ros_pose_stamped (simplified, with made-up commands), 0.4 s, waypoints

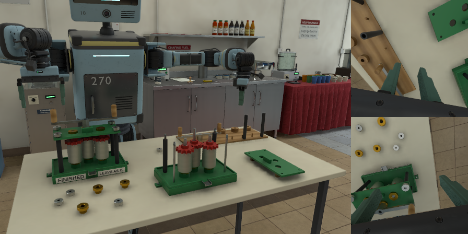R 442 -303 327, 0 1 -100, -1 -100 -1, 110. L 362 579 245, 0 -1 -100, 75 -66 1, 34. Base. Camera 1473 -272 540, -88 39 -27, 40 91 1
right_pose: {position: {x: 0.4420, y: -0.3029, z: 0.3270}, orientation: {x: -1.000, y: 0.005, z: 0.001, w: 0.003}}
right_gripper: {position: 0.1100}
left_pose: {position: {x: 0.3624, y: 0.5788, z: 0.2450}, orientation: {x: 0.912, y: 0.410, z: -0.001, w: 0.004}}
left_gripper: {position: 0.0337}
base: {forward: 0.0000, left: 0.0000, turn_left: 0.000}

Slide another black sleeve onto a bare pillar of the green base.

right_pose: {position: {x: 0.4420, y: -0.3029, z: 0.3269}, orientation: {x: -1.000, y: 0.005, z: 0.001, w: 0.003}}
left_pose: {position: {x: 0.3152, y: 0.7129, z: 0.2199}, orientation: {x: 0.875, y: 0.485, z: 0.002, w: 0.001}}
base: {forward: -0.0001, left: 0.0001, turn_left: 0.000}
